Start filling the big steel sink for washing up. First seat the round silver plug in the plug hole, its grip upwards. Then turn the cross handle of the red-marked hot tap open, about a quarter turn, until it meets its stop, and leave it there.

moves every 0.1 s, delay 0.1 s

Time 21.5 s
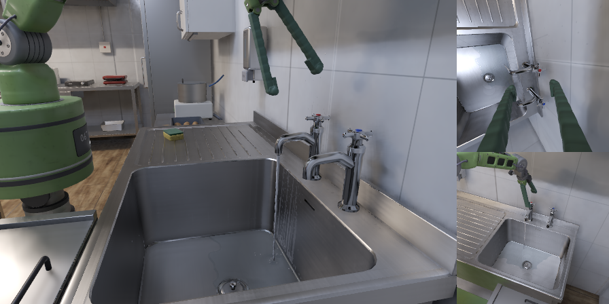C518 R537511434543590493589459518100e411412460

done
